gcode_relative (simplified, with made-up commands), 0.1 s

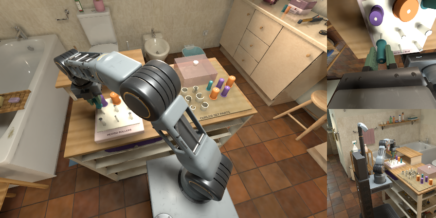R 439 368 154, -1 0 -100, 3 -100 0, 21. Base. Camera 11 152 620, 56 -12 -82, -20 -98 0

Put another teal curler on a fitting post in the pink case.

G91 G1 X-0.2 Y0.3 Z-6.0 A0.0 B0.0 C0.0 S0.4
